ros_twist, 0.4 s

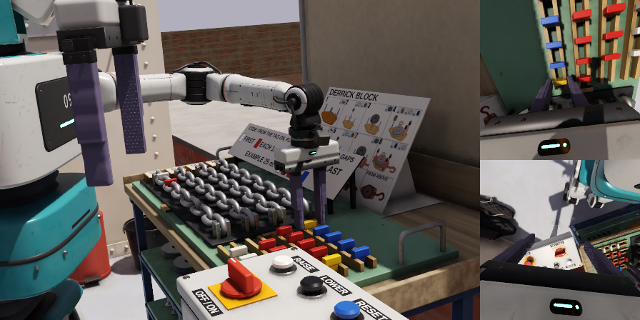R 289 -235 329, 0 0 -100, 0 100 0, 128. L 517 279 51, 0 0 -100, -89 -47 0, 39. Base. Camera 470 -797 454, -8 97 -24, 99 7 -8

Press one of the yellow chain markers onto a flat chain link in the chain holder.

right_twist: {linear: {x: 0.000, y: 0.000, z: 0.000}, angular: {x: 0.00, y: 0.00, z: 0.00}}
right_gripper: {position: 0.128}
left_twist: {linear: {x: 0.000, y: 0.000, z: 0.015}, angular: {x: 0.00, y: 0.00, z: 0.00}}
left_gripper: {position: 0.023}
cmd_vel: {linear: {x: 0.000, y: 0.000}, angular: {z: 0.000}}
